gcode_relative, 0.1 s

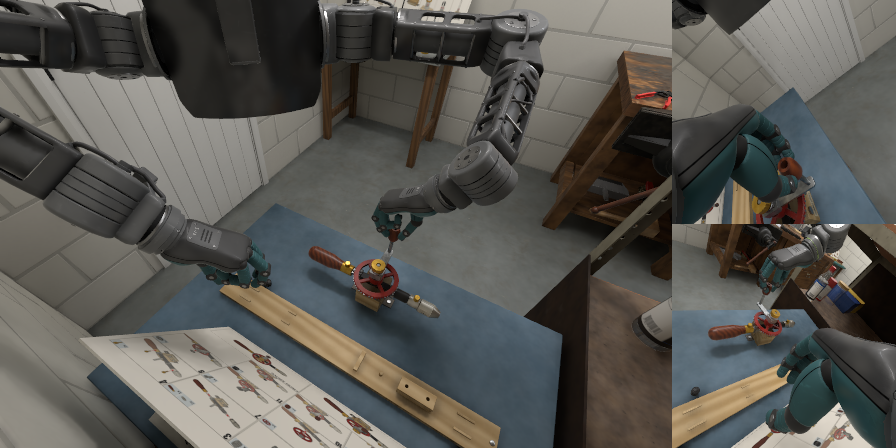R 487 -64 192, 1 0 -100, 17 99 0, 42, tips 15 18 124, 24 76 125, 6 76 125, -10 40 66. L 413 244 149, 4 -6 -100, 68 74 -2, 16, tips 15 -30 124, 24 -63 125, 6 -59 124, -10 -43 56. Base. Camera 785 28 614, -66 16 -73, 23 97 1

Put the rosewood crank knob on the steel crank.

T2 G91 G1 X0.0 Y-0.3 Z-2.4 A0.0 B0.0 C0.0 S0.3
